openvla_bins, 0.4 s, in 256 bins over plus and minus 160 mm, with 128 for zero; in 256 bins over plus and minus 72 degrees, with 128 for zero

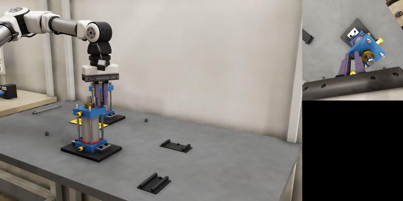R -164 4 1024, 0 97 25, -90 10 -42, 12. Base. Camera 430, 0 -97 -25

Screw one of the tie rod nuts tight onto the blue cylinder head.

128 128 128 127 202 147 1 128 128 128
